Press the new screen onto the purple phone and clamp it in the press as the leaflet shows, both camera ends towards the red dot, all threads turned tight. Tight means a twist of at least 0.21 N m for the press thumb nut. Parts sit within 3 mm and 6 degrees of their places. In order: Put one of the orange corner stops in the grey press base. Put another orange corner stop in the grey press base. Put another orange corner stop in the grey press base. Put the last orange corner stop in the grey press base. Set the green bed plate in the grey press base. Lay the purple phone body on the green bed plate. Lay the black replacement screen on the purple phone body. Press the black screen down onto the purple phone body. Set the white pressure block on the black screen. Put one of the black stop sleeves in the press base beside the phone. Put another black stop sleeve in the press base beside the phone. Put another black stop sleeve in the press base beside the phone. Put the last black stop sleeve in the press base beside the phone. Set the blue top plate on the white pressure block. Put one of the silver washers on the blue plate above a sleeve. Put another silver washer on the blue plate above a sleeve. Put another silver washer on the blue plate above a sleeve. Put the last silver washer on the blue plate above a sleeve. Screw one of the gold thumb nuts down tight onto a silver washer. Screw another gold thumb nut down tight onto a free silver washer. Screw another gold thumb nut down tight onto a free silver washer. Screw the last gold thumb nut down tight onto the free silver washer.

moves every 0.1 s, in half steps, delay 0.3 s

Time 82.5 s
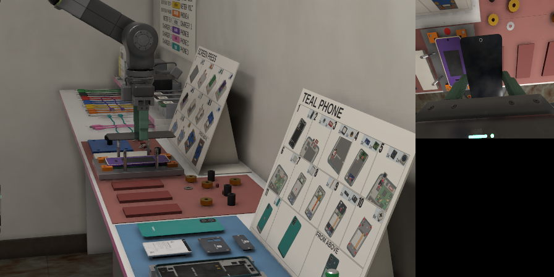C513 R460593666500600500524500403072e387478659

R492576536
R497566517
R497544505
R498522498
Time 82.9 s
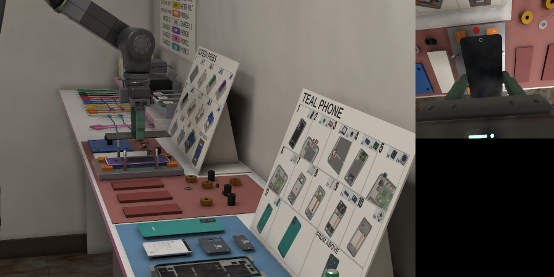C513 R457602683500600500524500403072e392482668

hold
hold
hold
hold
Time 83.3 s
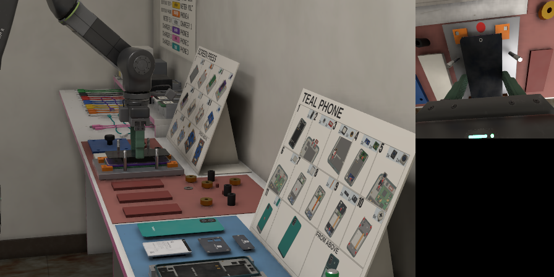C513 R457611684500600500524500403072e396484670

hold
R500498498
hold
hold
R498498498
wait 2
R498506498
R498516498
R498516498
R498510500
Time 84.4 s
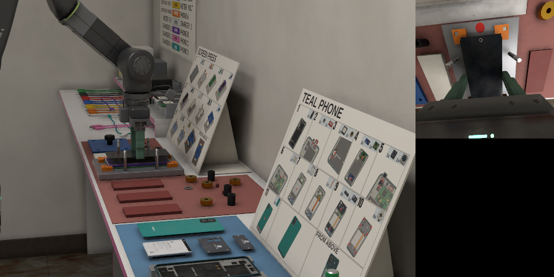C513 R457611684500600500524500403072e396484670

R498504500
hold
R498500498
hold
